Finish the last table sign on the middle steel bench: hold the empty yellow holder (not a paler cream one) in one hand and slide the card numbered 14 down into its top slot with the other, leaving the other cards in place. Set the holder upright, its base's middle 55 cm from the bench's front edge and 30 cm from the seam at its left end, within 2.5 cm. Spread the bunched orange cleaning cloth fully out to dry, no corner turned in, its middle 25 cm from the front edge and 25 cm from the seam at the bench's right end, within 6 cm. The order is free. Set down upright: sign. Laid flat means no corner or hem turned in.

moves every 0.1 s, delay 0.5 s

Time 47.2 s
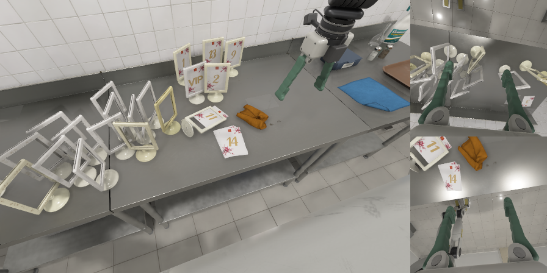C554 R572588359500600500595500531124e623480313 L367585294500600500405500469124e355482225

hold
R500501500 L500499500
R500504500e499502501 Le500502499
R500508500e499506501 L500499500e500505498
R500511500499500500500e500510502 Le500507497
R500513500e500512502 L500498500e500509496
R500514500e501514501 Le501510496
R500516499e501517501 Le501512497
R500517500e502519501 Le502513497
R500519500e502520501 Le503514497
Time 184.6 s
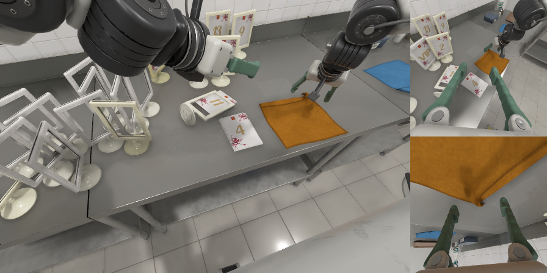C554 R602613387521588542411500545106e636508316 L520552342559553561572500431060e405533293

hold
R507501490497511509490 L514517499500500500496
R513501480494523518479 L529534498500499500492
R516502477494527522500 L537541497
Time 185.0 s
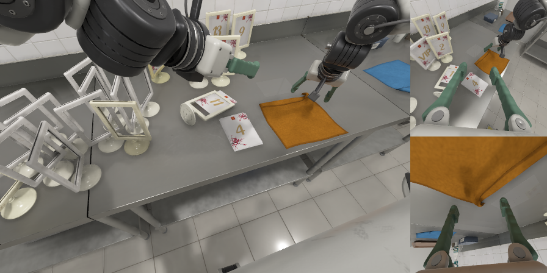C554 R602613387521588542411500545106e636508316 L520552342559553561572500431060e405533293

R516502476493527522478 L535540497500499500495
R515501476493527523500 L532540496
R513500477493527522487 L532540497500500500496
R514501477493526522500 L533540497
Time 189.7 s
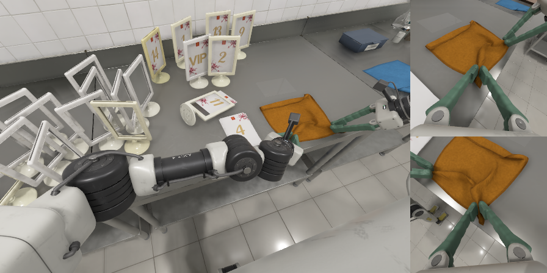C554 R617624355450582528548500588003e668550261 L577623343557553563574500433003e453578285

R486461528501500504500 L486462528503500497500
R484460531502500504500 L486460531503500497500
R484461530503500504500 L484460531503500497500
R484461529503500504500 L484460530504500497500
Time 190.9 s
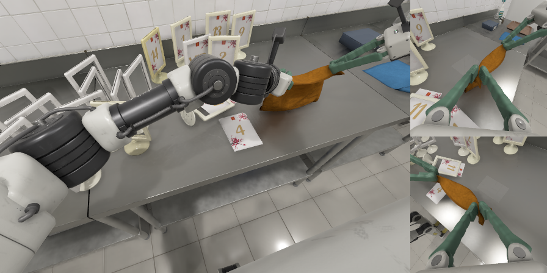C554 R601579383441574532548500588004e663530284 L561578372561541568575500433003e442561293

R494480515501501502500 L495478515502500499500
R496487509 L496487509
hold
R500500500501500500500 L500500500
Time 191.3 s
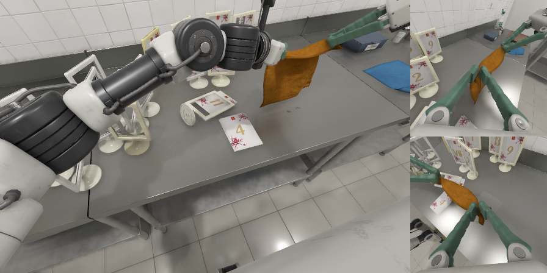C554 R597566393438570534548500588004e658520293 L557565382562537569574500433003e440553295

R501500500
hold
hold
hold
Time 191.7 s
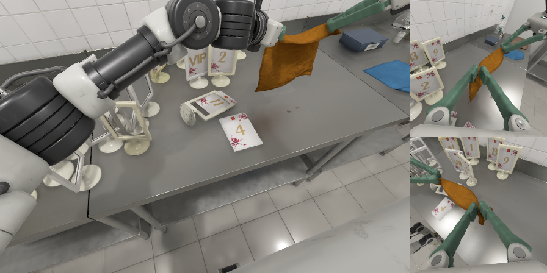C554 R594557399436568535548500587004e654515298 L554556388563534570574500433003e441548296

R501500499
L500500500
hold
hold
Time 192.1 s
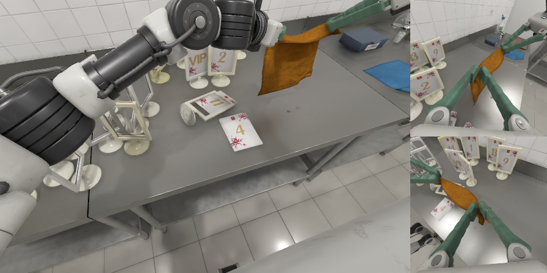C554 R594557399436568536548500587004e654516297 L554556388563534570574500433003e441548296

hold
hold
hold
hold
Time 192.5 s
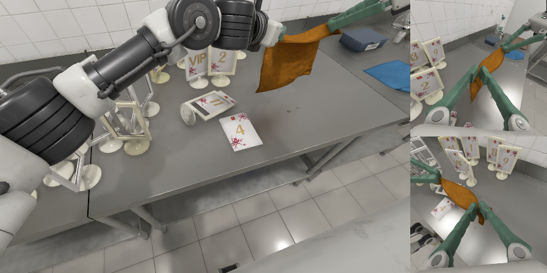C554 R594557399436568536548500587004e654516297 L554556388563534570574500433003e441548296

hold
hold
hold
hold
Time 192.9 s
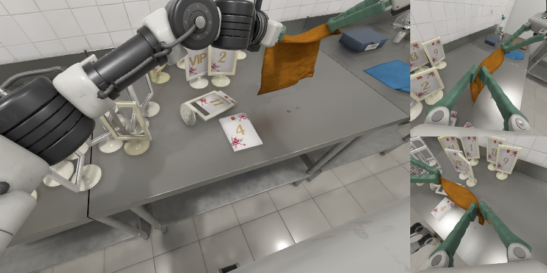C554 R594557399436568536548500587004e654516297 L554556388563534570574500433003e441548296

hold
hold
hold
hold
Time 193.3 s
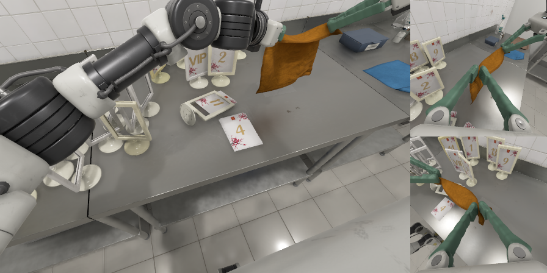C554 R594557399436568536548500587004e654516297 L554556388563534570574500433003e441548296

hold
hold
hold
hold
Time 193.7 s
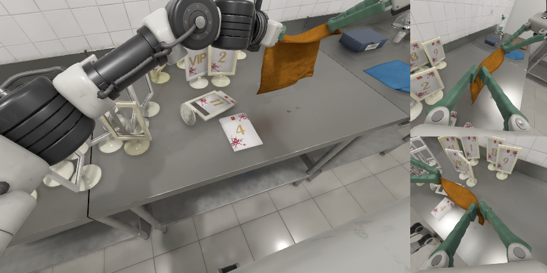C554 R594557399436568536548500587004e654516297 L554556388563534570574500433003e441548296

hold
R499513503 L499513503
R499526504499500499500 L499526504499500501500
R502534498498500498500 L501533498498500501500
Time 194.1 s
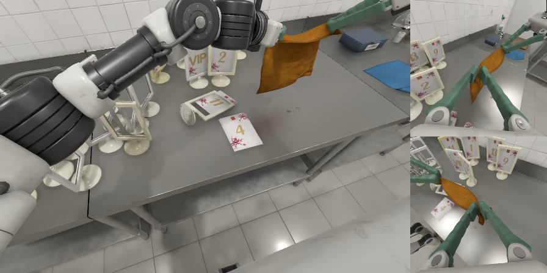C554 R594557399436568536548500587004e654516297 L554556388563534570574500433003e441548296

R504533489499500498500 L504533489498500502500
R507531479499500498500 L506532479498500502500
R509529472499500497500 L509530472498500502500
R510529470499500497500 L509529471498500502500
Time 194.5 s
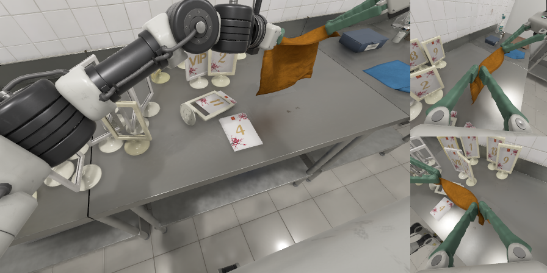C554 R594561399436569535548500588004e654516298 L554560389563535570574500433003e441549297

R510529471498500497500 L509529471497500502500
R510528471498500497500 L509529471497500502500
R510527470498500498500 L510527470498500502500e502520493
R511527469498499498500 L510527469498500502500
